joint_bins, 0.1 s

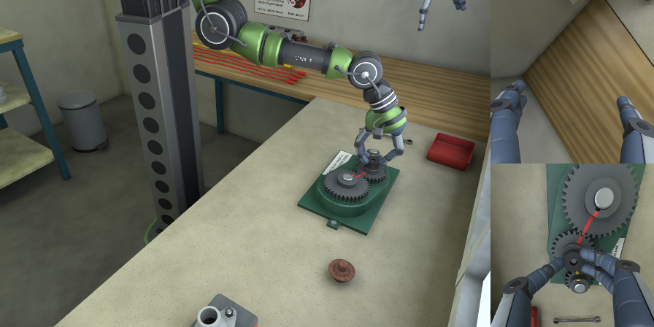R joints -2 12 72 -8 -45 -169, 605 -211 103, 0 0 -100, -99 10 0, 21, tips 0 -19 144, 12 19 145, -12 19 145. L joints 18 51 44 10 -110 15, 746 412 313, 39 12 -91, -76 -52 -39, 126, tips 0 75 145, 12 -74 147, -12 -74 147. Torso joints 816. Base. Camera 534 -1003 629, -26 76 -60, 94 33 0

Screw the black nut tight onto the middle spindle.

126 129 127 112 125 153 13 128 128 128 128 128 128 128 128 128 128 128 128 128 128 128 255 128 128 128 128 128 128 128 128 128 128 128 128 128
